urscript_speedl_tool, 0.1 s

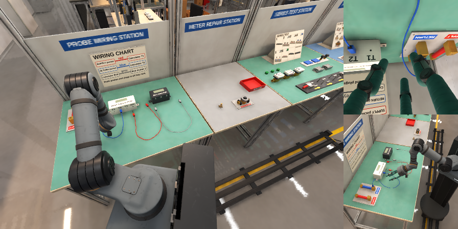R -460 733 598, -48 61 63, -47 43 -77, 48. Base. Camera 861, 0 76 64, 100 0 0

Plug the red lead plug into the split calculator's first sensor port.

speedl(in_tool([0.070, -0.126, -0.005, 0.05, -0.07, 1.05]), a=5)
rq_move(159)
set_base([0.000, 0.000, 0.00])
